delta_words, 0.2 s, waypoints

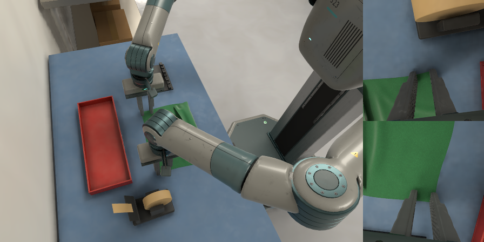R -96 743 526, 0 100 0, -95 0 -30, 24. L -25 743 295, 0 100 0, -95 0 -30, 23. Base. Camera 756, 4 84 55, 100 -5 0

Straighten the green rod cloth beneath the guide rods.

R right 2 down 4 tipaway 0 close 3 L right 2 down 4 away 1 tipaway 0 close 3 B500500500
